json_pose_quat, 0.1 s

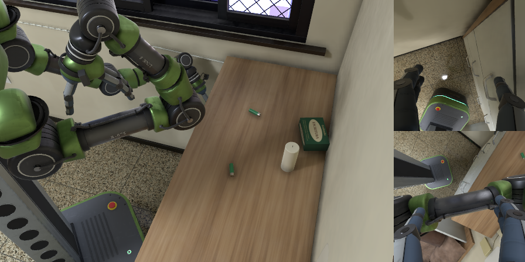R 265 -209 1274, 8 6 -99, 99 -15 7, 126, tips 0 -75 146, 12 74 147, -12 74 147. L 715 224 646, 5 -2 -100, 39 -92 4, 126, tips 0 75 145, 12 -74 147, -12 -74 147. Camera 241 -862 1869, 24 59 -77, 90 -44 -5
{"right": {"position": [0.265, -0.209, 1.274], "rotation": [0.002, 0.758, 0.651, 0.050], "gripper": 0.126, "thumb": [0.000, -0.075, 0.146], "index": [0.012, 0.074, 0.147], "middle": [-0.012, 0.074, 0.147]}, "left": {"position": [0.715, 0.224, 0.646], "rotation": [0.017, 0.979, 0.202, 0.025], "gripper": 0.126, "thumb": [0.000, 0.075, 0.145], "index": [0.012, -0.074, 0.147], "middle": [-0.012, -0.074, 0.147]}}

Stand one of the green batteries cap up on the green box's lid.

{"right": {"position": [0.265, -0.210, 1.286]}, "left": {"position": [0.715, 0.224, 0.659]}}
